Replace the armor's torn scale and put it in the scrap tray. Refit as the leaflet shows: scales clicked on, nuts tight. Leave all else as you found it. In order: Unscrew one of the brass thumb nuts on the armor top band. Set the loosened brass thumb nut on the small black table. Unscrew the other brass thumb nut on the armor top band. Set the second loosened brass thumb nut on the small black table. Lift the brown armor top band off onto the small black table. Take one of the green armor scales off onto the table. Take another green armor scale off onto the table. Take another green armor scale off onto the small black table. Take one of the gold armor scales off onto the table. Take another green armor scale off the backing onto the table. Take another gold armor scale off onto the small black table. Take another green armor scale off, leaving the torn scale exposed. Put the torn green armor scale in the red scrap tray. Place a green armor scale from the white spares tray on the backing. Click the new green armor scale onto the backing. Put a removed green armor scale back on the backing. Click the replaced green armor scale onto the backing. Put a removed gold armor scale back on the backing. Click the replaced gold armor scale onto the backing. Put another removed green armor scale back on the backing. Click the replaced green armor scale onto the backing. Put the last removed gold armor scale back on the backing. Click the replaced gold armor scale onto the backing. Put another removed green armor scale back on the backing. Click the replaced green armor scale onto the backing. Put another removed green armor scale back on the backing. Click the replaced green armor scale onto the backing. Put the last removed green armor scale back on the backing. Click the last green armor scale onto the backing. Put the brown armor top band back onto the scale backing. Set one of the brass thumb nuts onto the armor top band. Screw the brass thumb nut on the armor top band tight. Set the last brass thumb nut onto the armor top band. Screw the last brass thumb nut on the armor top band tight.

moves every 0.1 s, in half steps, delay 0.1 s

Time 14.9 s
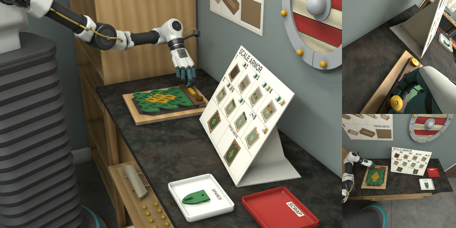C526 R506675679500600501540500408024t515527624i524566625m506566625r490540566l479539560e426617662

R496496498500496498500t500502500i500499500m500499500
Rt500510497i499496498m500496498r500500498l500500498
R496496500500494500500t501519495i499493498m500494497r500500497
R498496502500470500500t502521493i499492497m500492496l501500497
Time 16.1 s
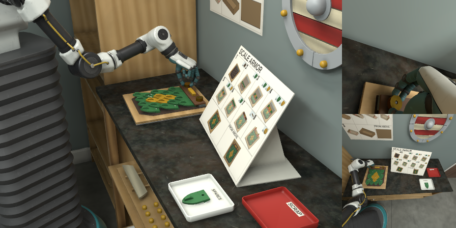C526 R506675678500600500600500506019t516530624i524564625m506563625r490541559l479540553e414637632

R498496502500394500500
R498496502500396502500r500501498
R498496502502398502500
R498496502502400500500r499501499l500501499
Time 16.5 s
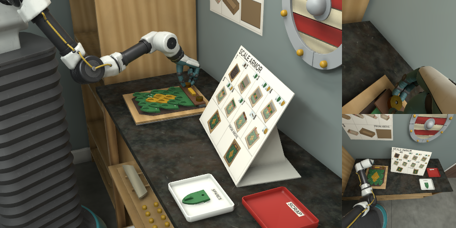C526 R506675678500600499569500572019t516529624i524564625m506563625r490542557l479541552e423633620

R498496502502402500500
R496496502500402500500
R496496502500414500500
R496496502500428500500
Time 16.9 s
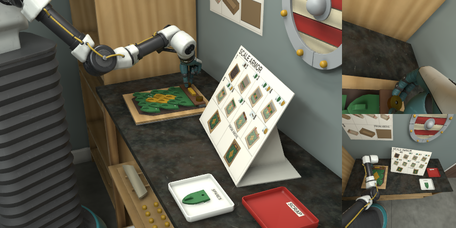C526 R506675678501600500508500600019t516529624i524564625m506563625r490542556l478542551e435623624

R496496502500438500500
R496496502500446502500
R496496502500466502500
R494496502500486500500
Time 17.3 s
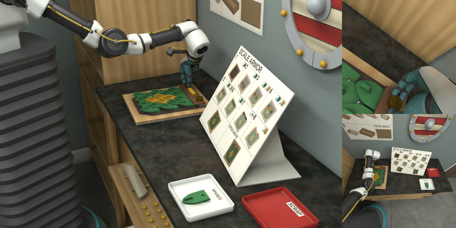C526 R506674678500600501467499594019t516529624i524564625m506563625r490542556l478542551e443611636

hold
R494496500
Rm500494497r500501499
Rt500509498i499496499m500497499
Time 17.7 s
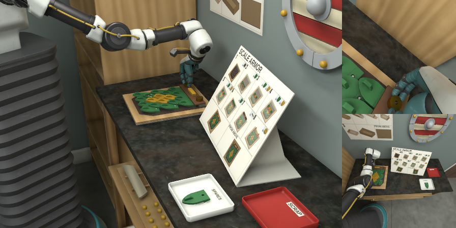C526 R506675678500600501464499593019t516529624i524564625m506563625r490543556l478542551e443611636

R494496500500498500500t500499500i500501500m500501500r500499500
R496496498498512500500t500498500i500502500m500502500r500499500
R496498498498534500500t500496500i500504500m500504500
R496498496500552500500i500504500m500504500
R496496498502558500500i500502500
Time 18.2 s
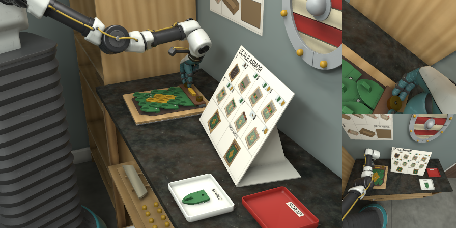C526 R506675679500600500473500596025t516526624i524566625m506565625r490542556l478542551e441615632

R496496500502568500500i500501500m500503500r500499502l500500502
R496498500500582500500t499499500i500501500r500499506l500499503
R496498500500592500500l501498506
R496496502500596500500l500499504
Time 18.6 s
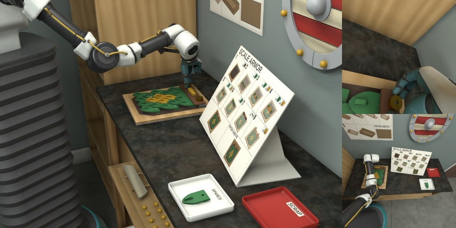C526 R506675678500600500529500596030t516524624i524569625m506569625r490541560l478541553e428629619

R496496502500596500500r500500502
R498496502500600498500r500500502l500500502
R498498502500604498500r500500502
R498498502500606500500r500500502
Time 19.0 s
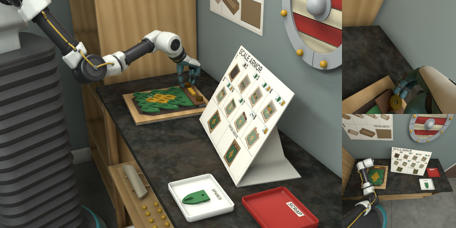C526 R506674678500600501578500562031t515524624i524569625m506569625r490541563l478540557e420635621

R498498500498610500500r500500502l501500501
R498498500498610500500r500500502
R498498502498612500500l500500501
R498498502498612502500
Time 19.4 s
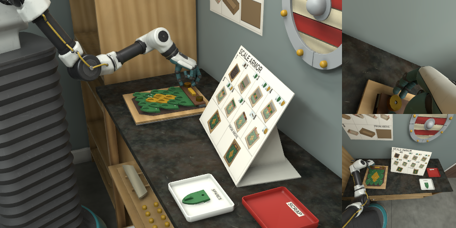C526 R506674678500600502600500491031t515524624i524569625m506569625r490541565l479540558e413637636

R498496502498610502500t500505500i500496500m500496500l500499501
R498496502496600502500
R496494500496588502500t500505500i500496500m500496500
R496494500498572502500t499500500i500496500m500496500
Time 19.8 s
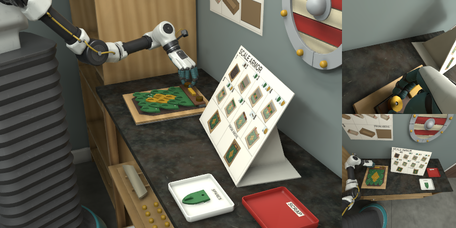C526 R506675679501600501561501421024t515527624i524566625m506566625r490541566l478539559e422623658

R496494498500540500500t500499500i500496500m500501500
R496494498500512500500t500501500i500501500m500501500
R494496498498498500500t501506499i499499500m500498500
R496496500498496500500t501510498i499498499m500496499r500500497l501500498
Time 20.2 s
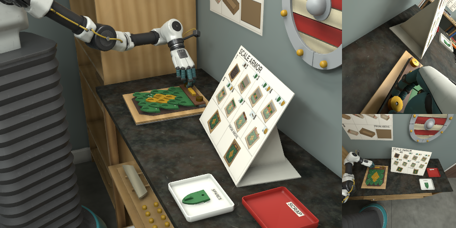C526 R506675678501600501539501408024t514526625i524564625m506566625r490541566l478539559e426618661

R496496500500496500500t501508498i499498499m500497499
R498496500500486500500t500508498i499496499m500497499r500500497l501501497
R498496500500458500500t500508498r500500497l501500497
R498496500500432500500i500495499
